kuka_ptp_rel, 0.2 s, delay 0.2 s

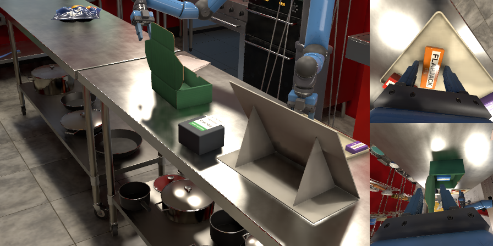R joints 23 37 75 50 -110 -93, 634 -272 1166, 18 70 -69, -98 9 -17, 43. L joints 39 9 98 0 -108 -5, 395 472 992, 0 -1 -100, -56 83 0, 62. Torso joints 845. Base. Camera 1586 1641 1801, -46 -77 -44, -86 52 0

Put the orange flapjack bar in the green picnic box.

L: PTP_REL {A1 -0.01, A2 -0.13, A3 0.17, A4 -0.01, A5 -0.02, A6 0.01}
L: GRIP(32.1)
